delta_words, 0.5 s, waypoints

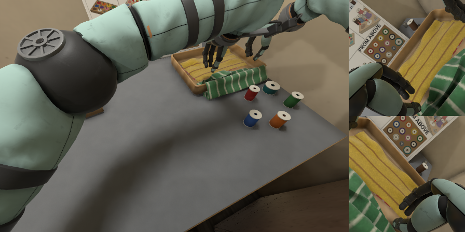R 265 240 438, 2 100 -3, -40 4 92, 15, tips 13 26 104, 18 53 105, 3 53 105. L 115 240 373, 1 100 -3, 26 -3 -97, 15, tips 13 -26 104, 17 -53 105, 4 -53 105. Base. Head 0 28. Camera 314, 0 80 60, 100 0 0

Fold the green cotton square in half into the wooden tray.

R right 24 down 8 near 17 tipaway 2 tipleft 1 open 15t500492500i500508500m500508500 L right 1 down 8 near 29 tipaway 2 ccw 9 open 15t500508500i500492500m500492500 B500500500
